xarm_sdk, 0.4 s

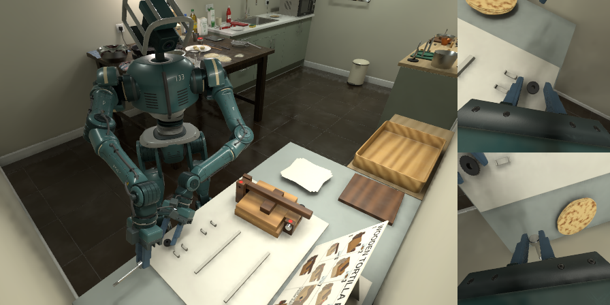R 695 -167 120, 31 -21 -93, 85 50 17, 21. L 578 -93 39, 50 -51 -71, -71 -71 1, 42. Base. Camera 1183 -68 824, -77 25 -59, 30 95 1
right.set_servo_cartesian([694.6, -166.7, 120.4, 169.7, 19.6, 117.2])
right.set_gripper_position(162)
left.set_servo_cartesian([577.9, -92.9, 39.4, 179.4, -45.1, -44.7])
left.set_gripper_position(326)
base.move(0.0, 0.0, 0.0)

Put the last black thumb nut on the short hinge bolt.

right.set_servo_cartesian([694.5, -166.8, 120.8, 169.7, 19.6, 117.1])
right.set_gripper_position(128)
left.set_servo_cartesian([577.9, -93.2, 25.5, 179.4, -45.1, -44.7])
base.move(0.0, -0.1, 0.0)
